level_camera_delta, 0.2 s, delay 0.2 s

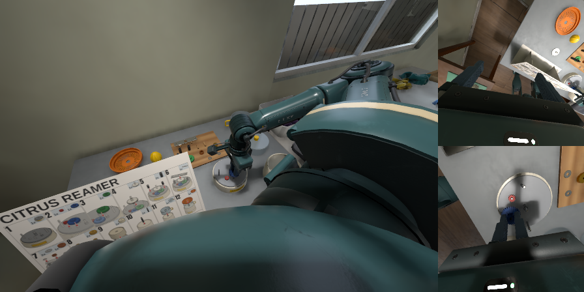R 60 471 302, -1 100 0, -40 -1 92, 16. L -552 131 65, 0 100 0, 74 0 67, 110. Base. Head -42 48. Camera 1383, 0 74 67, 100 0 0

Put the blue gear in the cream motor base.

R501511499500500500484 L500500500 B500500500
